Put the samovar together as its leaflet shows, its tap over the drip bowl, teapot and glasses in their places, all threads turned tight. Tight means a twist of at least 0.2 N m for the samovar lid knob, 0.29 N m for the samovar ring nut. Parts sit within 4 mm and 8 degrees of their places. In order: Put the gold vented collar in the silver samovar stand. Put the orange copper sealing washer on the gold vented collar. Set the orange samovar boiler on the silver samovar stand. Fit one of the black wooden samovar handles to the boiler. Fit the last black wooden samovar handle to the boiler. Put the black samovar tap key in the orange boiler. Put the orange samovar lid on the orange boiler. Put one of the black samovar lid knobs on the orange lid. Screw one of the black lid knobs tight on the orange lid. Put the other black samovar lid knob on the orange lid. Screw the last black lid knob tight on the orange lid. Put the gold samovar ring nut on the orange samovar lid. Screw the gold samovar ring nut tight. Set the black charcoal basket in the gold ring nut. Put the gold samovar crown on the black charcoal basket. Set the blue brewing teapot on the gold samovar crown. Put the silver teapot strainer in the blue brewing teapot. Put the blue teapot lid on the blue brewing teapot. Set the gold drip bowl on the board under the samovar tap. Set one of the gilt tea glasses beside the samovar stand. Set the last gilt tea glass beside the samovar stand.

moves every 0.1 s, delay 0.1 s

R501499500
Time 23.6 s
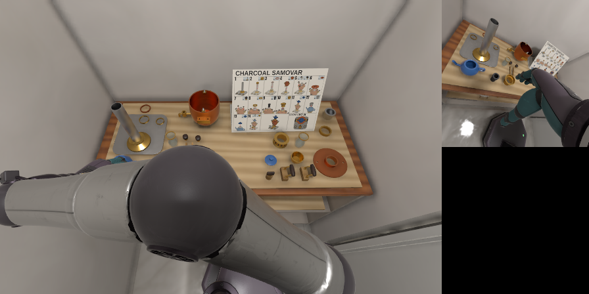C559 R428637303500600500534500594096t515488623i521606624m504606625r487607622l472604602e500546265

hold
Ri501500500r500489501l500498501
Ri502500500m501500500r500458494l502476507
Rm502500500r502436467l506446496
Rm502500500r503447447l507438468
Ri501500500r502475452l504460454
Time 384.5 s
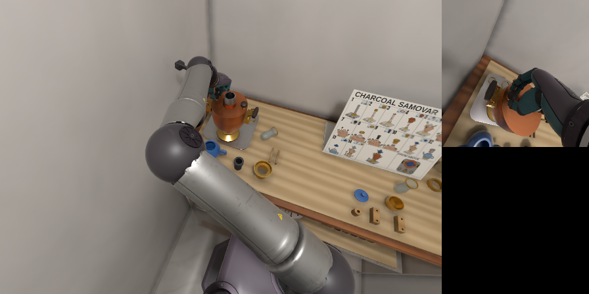C559 R500651403500600500547500588020t515529624i524564625m506564626r490542557l478541551e488574292

R501499499499465500500t500496500i500503500m500503500
R502500499499452501500
R502500498500447501500t500499500
R501499498501445501500i500501500m500502500r499499504l501500502
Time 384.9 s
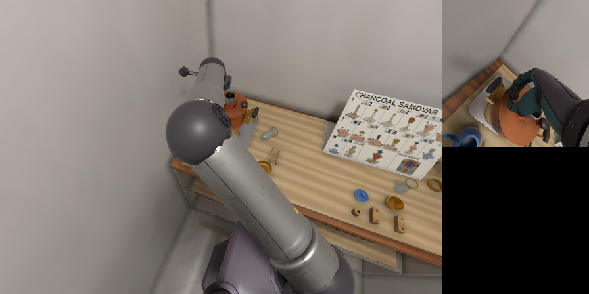C559 R500652403500600498510502599027t514525624i524568626m506567626r491542557l478541552e499563295

R499496499501445501500l500500503
R499494500502456501500l500499503
R499493500502474501500r500500502l500500502
Rr500500502l500500502e516500506
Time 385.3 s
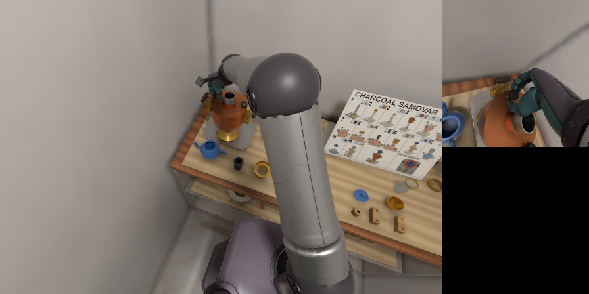C559 R500651403501600500455501589028t514525624i524568626m506569626r490541561l478540555e528552306

hold
Rr500500502l500500502
Rr500500502
Rt501504500i500494500m500494500r500499504l501499503
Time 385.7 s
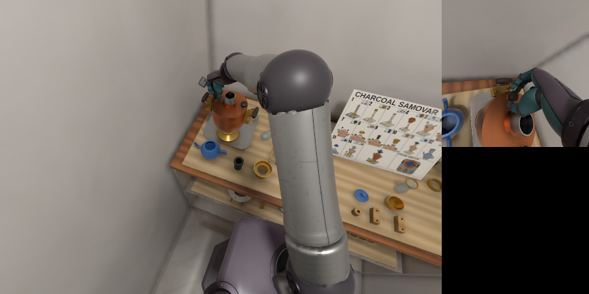C559 R500650403501600500450500587028t514525624i524568626m506569626r490541563l478540557e532552308

Rl501499502
Ri500494500m500494500
Rt500501500i500498499m500498499
R501499499500501500500t501509498i499495499m500495498r500501498l500500499
Rt502517495i498492497m500492496r500500497l501500497
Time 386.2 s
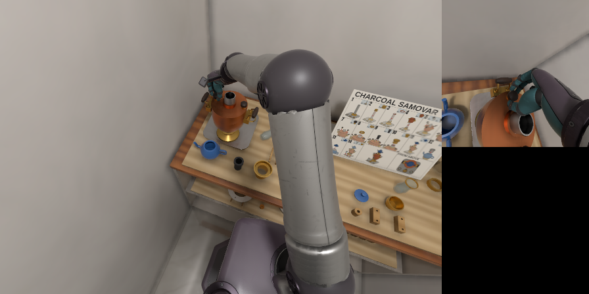C559 R500650403500600500450500587022t515527624i524564626m506564626r490540566l479539560e532552308

R501500498500506500500t502522493i498490496m499490495
R501501498500521500500r500500497
R501501498500538500500i498489497m499489496r500500497l501500497
R501500498500549500500
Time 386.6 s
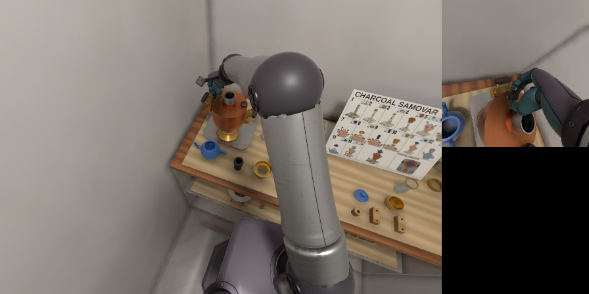C559 R499651403500600500462500593019t515529624i524563625m506563625r490540563l479539557e529552306

R501499498501553499500r500500497
R501499498501555499500r500500497l500500498
R501499498501558499500
R501498498501547499500e445559486
